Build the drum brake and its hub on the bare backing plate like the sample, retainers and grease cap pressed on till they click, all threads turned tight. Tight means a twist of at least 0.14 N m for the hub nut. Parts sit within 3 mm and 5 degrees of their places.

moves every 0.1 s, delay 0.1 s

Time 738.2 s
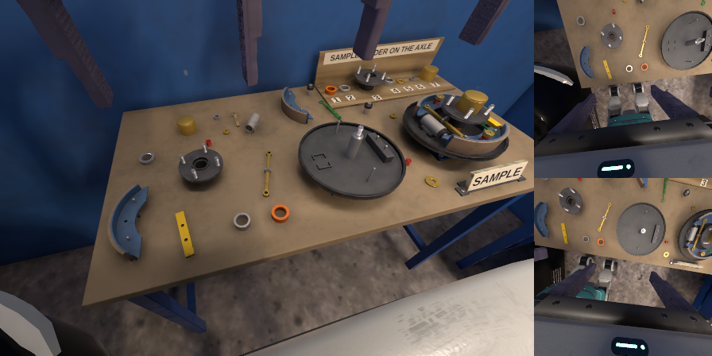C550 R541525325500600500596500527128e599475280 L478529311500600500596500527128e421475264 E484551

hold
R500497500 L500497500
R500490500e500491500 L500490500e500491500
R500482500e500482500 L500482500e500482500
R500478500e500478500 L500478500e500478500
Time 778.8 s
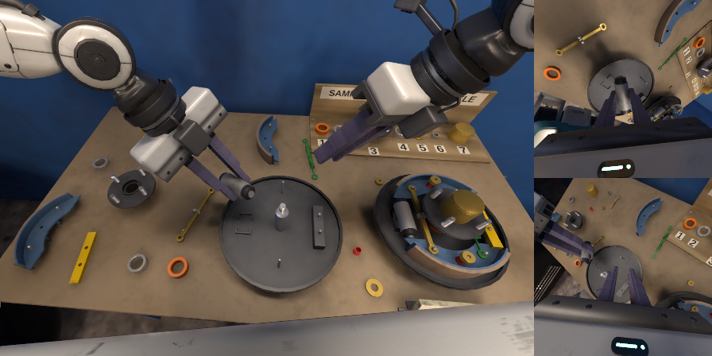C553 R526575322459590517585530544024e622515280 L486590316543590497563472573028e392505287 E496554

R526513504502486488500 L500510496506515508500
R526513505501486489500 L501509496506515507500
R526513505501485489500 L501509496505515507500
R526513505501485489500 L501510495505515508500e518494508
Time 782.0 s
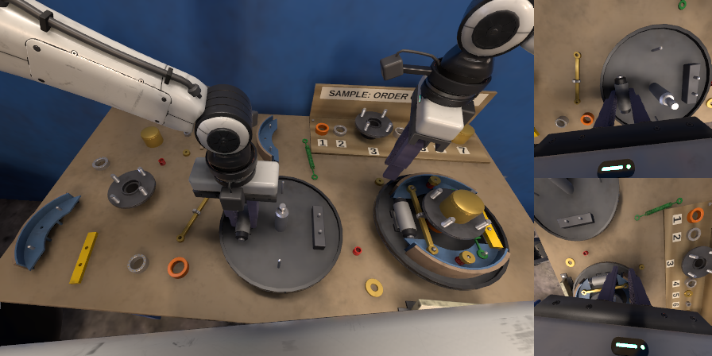C553 R562592328500600500540500592024e621518282 L487611309500600500600500491028e423504301 E496554

L500501500500500500510
L500501500500500500509
hold
hold
hold
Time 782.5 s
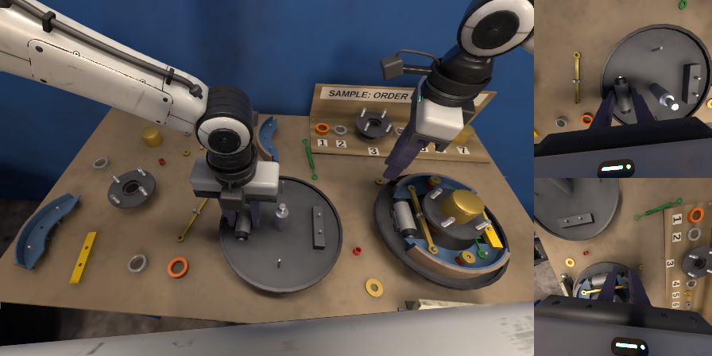C553 R562592328500600500540500592024e621518282 L487611309500600500600500491037e423504301 E496554

hold
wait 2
L500488500
L499475500
L495464500
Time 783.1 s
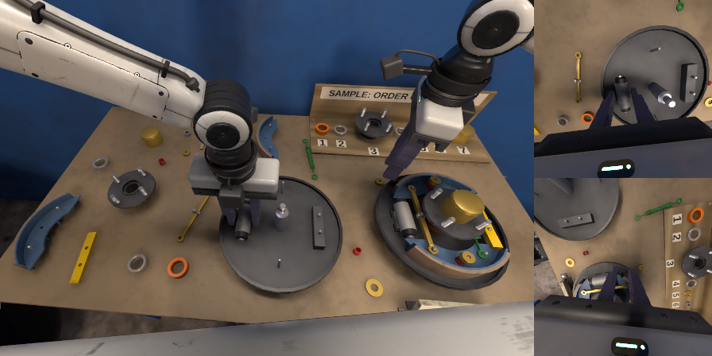C553 R562592328500600500540500592024e621518282 L487607309500600500600500490037e423503301 E496554

L488461500500500500489
L472473500e471486482
L457490500e461494480
L449500501e456504479
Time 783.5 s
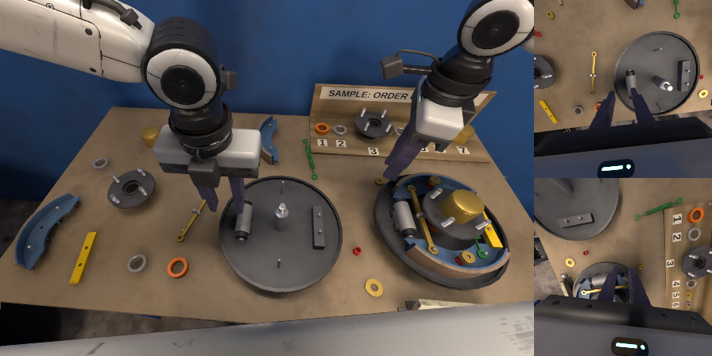C553 R562592328500600500540500592024e621518282 L475594310501600500600499490037e408496292 E496554

L448505501e457507477
L448506501e460509475
L448506501500501501500e460513473
L448506500e459522471
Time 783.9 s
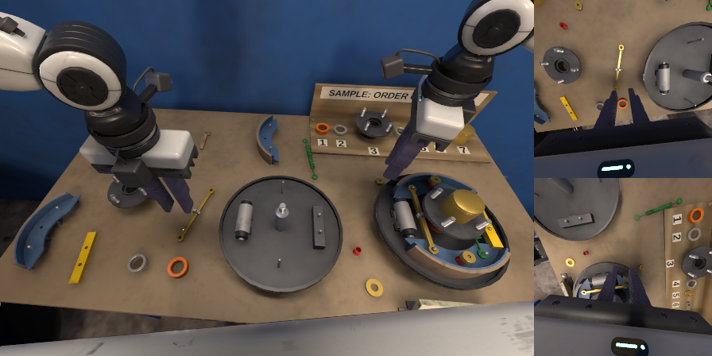C553 R562592328500600500540500592024e621518282 L452596310501600500599499490026e388501281 E496554

L449506500e462526469
L449506501e465530467
L448506501e470528465
L448506501e475527465
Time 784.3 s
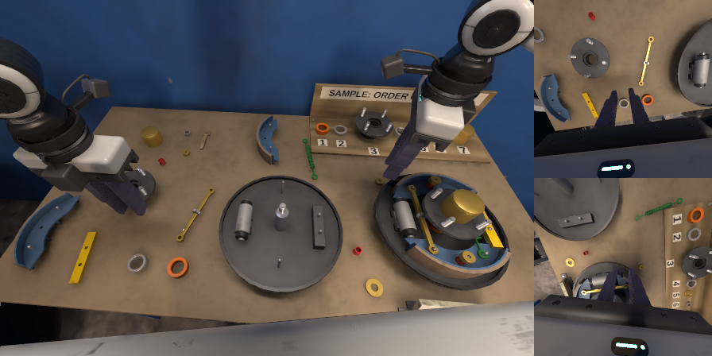C553 R562592328500600500540500592024e621518282 L432598311501600500599499489026e375510269 E496554

L448506501e481524467
L448506501
L448506501500501501500
L448506500
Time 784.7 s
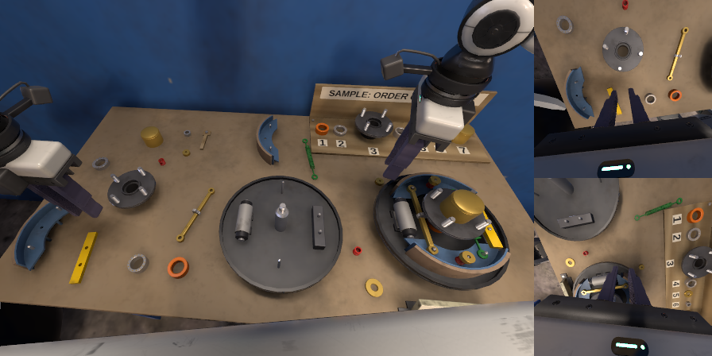C553 R562592328500600500540500592024e621518282 L406601311501600500599499489026e364523250 E496554

L449506501
L449506501
L449506501
L452505501
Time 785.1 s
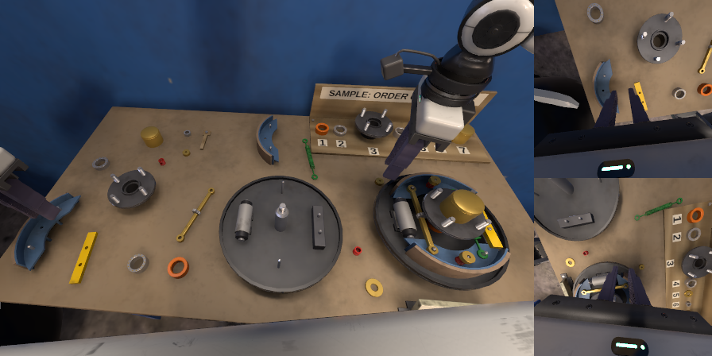C553 R562592328500600500540500592024e621518282 L383604312501600500599499489026e361528240 E496554

L458505501
L470508500
L482511500
L492508501
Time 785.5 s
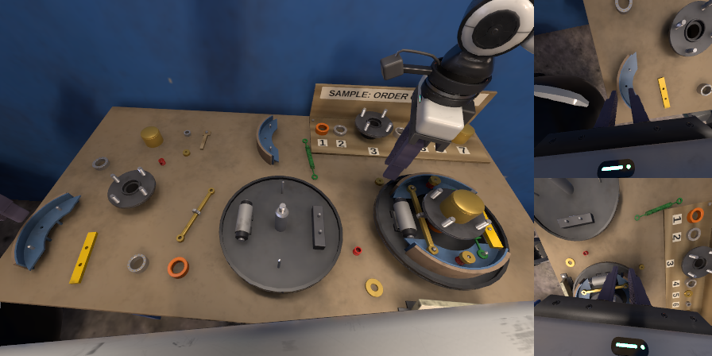C553 R562592328500600500540500592024e621518282 L369608312501600500599499488026e361530238 E496554

hold
hold
hold
hold
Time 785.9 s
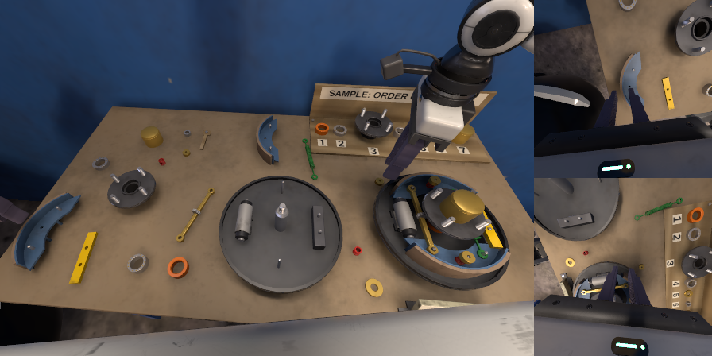C553 R562592328500600500540500592024e621518282 L368608312500600500599500489026e361530239 E496554

L499507500
L498514500
L499518500500501500500
L499519500
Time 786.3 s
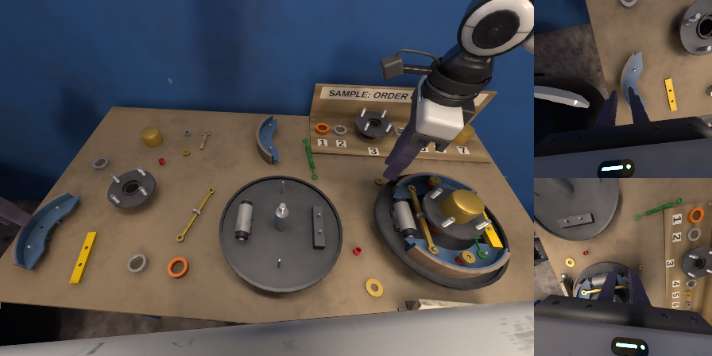C553 R562592328500600500540500592024e621518282 L368612312500600500599500488026e361530239 E496554

L499517500
L500513500
L500507500
L500502500
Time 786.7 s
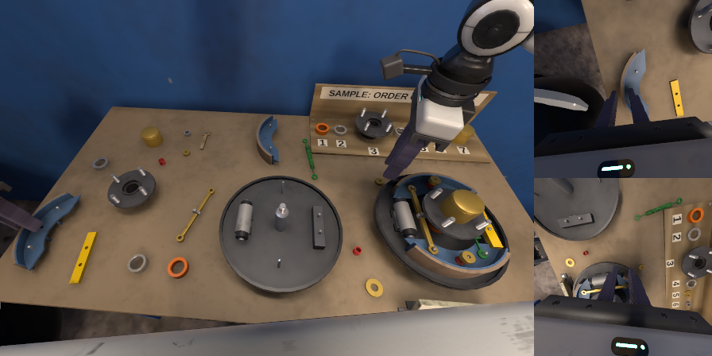C553 R562592328500600500540500592024e621518282 L368619312500600500599500488026e361531241 E496554

hold
L500500500500500500474
hold
hold
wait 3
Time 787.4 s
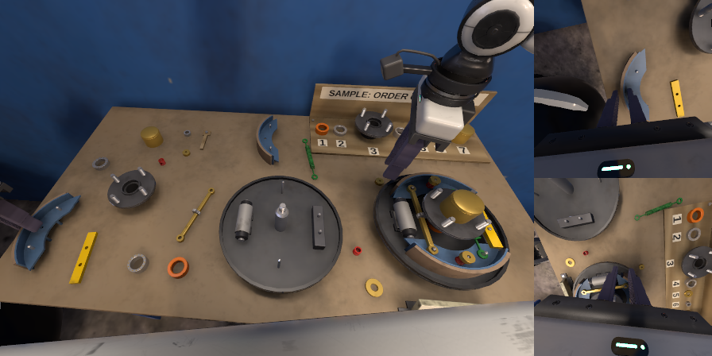C553 R562592328500600500540500592024e621518282 L368619312500600500599500488010e361531241 E496554

hold
hold
L503488500500501500500
L509476501500502500500
L523472504500507500500
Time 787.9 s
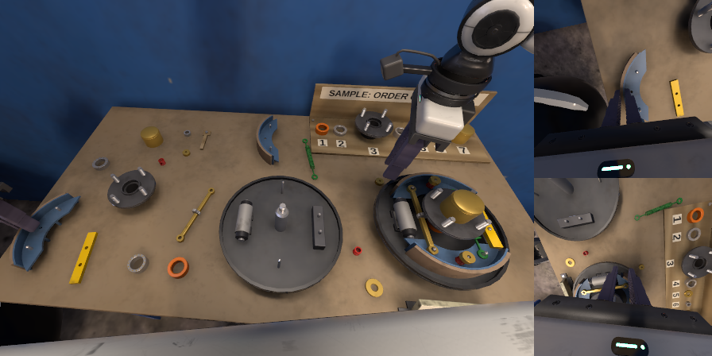C554 R562592328500600500540500592024e621518282 L369616312500600500599500487010e361531240 E496554

L537474507500512500500
R501500500 L546477509500514500500
R500500500 L549480508500515500500
L550482507500516499500
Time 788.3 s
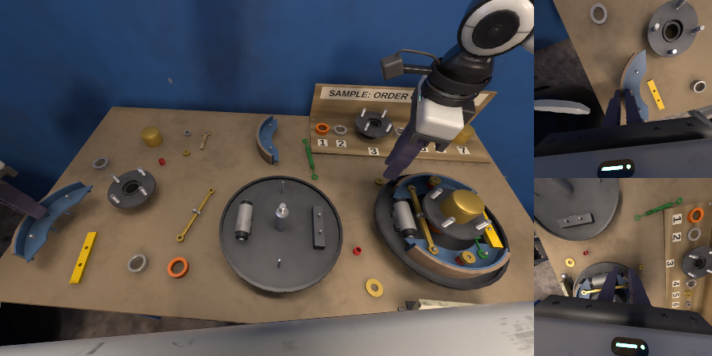C553 R562592328500600500540500592024e621518282 L386605315499600500595501469010e362528246 E496554

L551483508500516499500e507485525
L551486508499516499500e510483530
L552488509500516499500e513486533
L553491508500516499500e517487536
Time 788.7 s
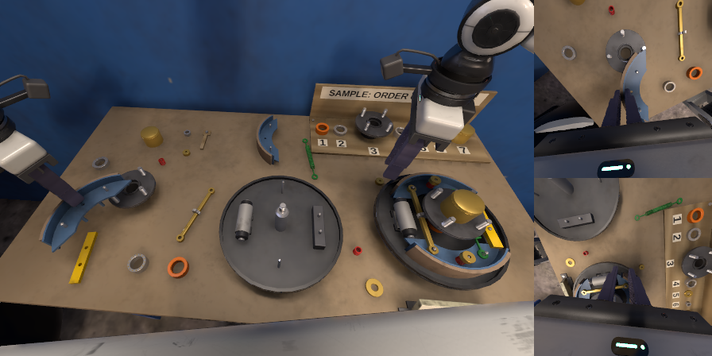C553 R562592328500600500540500592024e621518282 L405599318499600500586500449010e365522255 E496554

L553493508500517500500e519487536
L552494508500517500500e523488537
L553494509500516499500e526488536
L553495509500516499500
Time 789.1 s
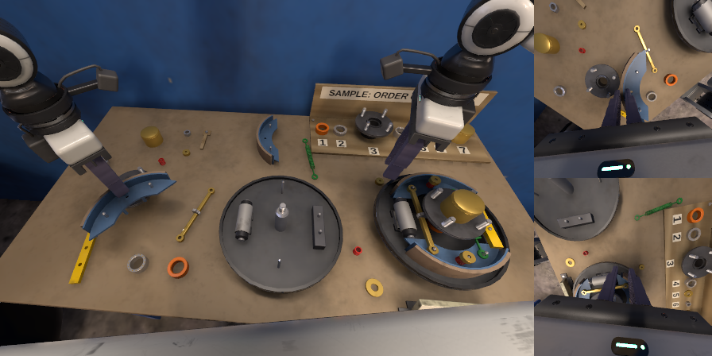C553 R562592328500600500540500592024e621518282 L429596321499600500570501429010e374517272 E496554

L552495509500517499500
L552494509500517499500
L553494508500517499500e537494530
L553494509501516499500e541493528
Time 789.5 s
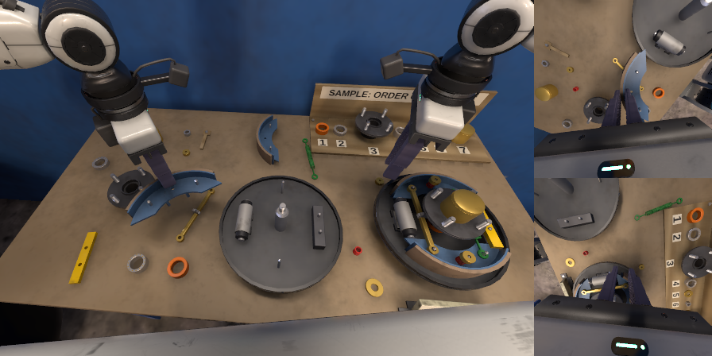C553 R562592328500600500540500592024e621518282 L453594325499600499549500413010e389513288 E496554

L553494509501516499500e542495525
L553494508500517499500
L552495508500517500500
L552496509500516500500
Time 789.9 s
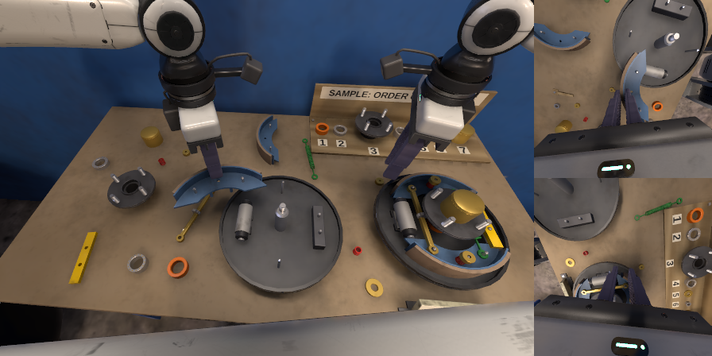C553 R562592328500600500540500592024e621518282 L479591329500600499522499402010e414512301 E496554

L552499509501516499500e547504514
L548507508501515499500e544507510
L541514507501513499500e540512508
L529517505500509499500e528513505
